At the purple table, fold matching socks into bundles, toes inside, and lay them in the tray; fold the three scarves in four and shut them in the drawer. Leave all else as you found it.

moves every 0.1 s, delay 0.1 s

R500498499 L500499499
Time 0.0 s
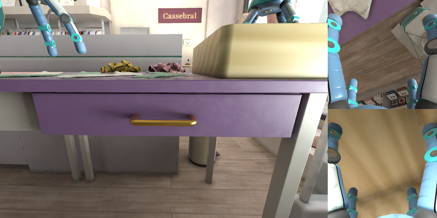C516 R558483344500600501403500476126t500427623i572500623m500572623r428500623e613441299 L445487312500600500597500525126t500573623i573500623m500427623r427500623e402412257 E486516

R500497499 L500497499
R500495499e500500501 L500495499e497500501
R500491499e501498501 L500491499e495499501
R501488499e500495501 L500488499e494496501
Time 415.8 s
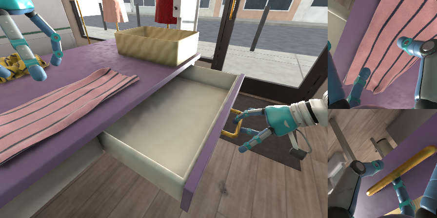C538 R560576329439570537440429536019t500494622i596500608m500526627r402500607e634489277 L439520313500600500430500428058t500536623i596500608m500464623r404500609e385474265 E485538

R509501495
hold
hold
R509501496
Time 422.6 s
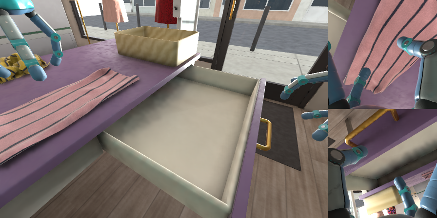C538 R574544317451582530421444525058t500464623i596500608m500536623r404500608e636444273 L439520313500600500430500428058t500536623i596500608m500464623r404500609e385474265 E485538

R496488500500498497500
R491482501500496495500e503501493
R483471502500492492500e502500495
R473471504499490489500e494497513
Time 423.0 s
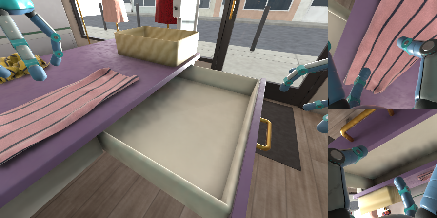C538 R571537318455585527416449520058t500464623i596500608m500536623r404500608e637443270 L439520313500600500430500428058t500536623i596500608m500464623r404500609e385474266 E485538

R463480508499489489500
R456487510499487490500
R455488511499487490500
R456487510499488490500
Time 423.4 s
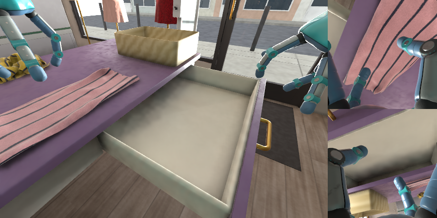C538 R554529321465592518407464505058t500464623i596500608m500536623r404500608e630441282 L439520313500600500430500428058t500536623i596500608m500464623r404500609e385474265 E485538

R456487509499488490500
R456487510499487490500e448486537
R456488510499487490500
R456488510499488490500
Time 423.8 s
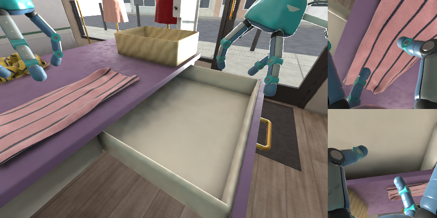C538 R535524326477597511403479487058t500464623i596500608m500536623r404500608e609435301 L439520313500600500430500428058t500536623i596500608m500464623r404500609e385473265 E485538

R456487510499488490500
R468490506499491493500
R486495502500496497500
hold
